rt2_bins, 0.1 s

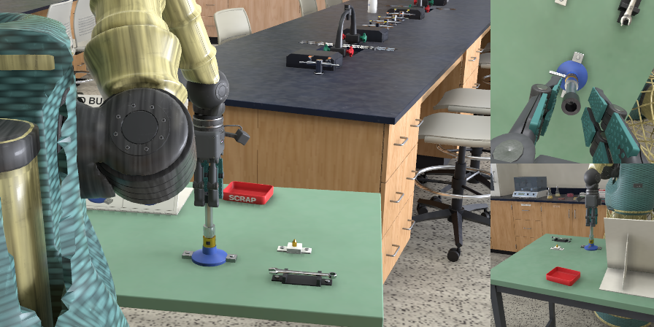R 605 -291 1013, 0 0 -100, -98 18 0, 40. Camera -848 -328 1575, 95 -3 -32, -3 -100 0

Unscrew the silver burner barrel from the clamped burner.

0 128 128 127 128 128 128 165
